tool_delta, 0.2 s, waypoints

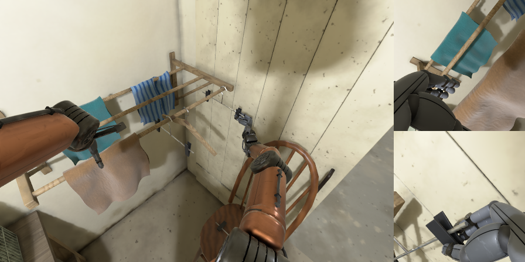R 218 630 799, -67 -11 74, 75 -7 66, 8, tips 12 27 104, 17 49 106, 3 47 105, -11 43 102. L -295 421 352, 0 100 0, 70 0 -72, 81, tips 13 10 103, 18 -89 104, 3 -89 105, -11 -90 102. Head -44 43. Camera 1793, 0 68 73, 100 0 0

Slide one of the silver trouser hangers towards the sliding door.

R501501500500501501507t500496500i500505500m499505500r500504500 L500500499
